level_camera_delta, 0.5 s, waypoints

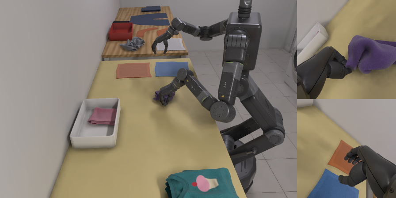R 62 640 1639, -9 100 0, -100 -9 -4, 50, tips 15 14 124, 21 80 125, 4 79 125, -13 80 122, -28 82 109. L 81 802 1240, -1 100 0, 99 1 -14, 0, tips 15 -39 125, 21 -53 126, 3 -46 124, -13 -47 122, -27 -49 109. Base. Camera 823, -1 53 85, 100 3 0

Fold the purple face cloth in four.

R500500500500500500501t500500500i500500500m500500500r500500500l500500500 L496445504501499510500t505459477i498526488m502509494r500500500l499500500 B500500500
